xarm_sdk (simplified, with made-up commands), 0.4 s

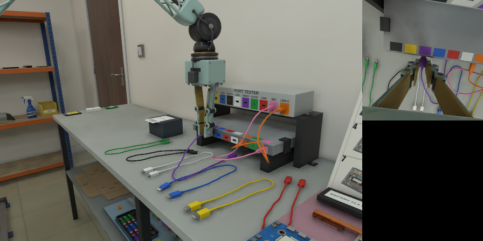R 827 -279 90, -1 0 -100, 0 -100 0, 19. Camera 268 -917 343, 56 79 -25, 81 -59 -4
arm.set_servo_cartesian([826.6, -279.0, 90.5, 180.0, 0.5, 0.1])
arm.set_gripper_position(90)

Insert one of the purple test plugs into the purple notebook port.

arm.set_servo_cartesian([839.6, -279.2, 90.5, 179.9, -0.1, 0.1])
arm.set_gripper_position(0)
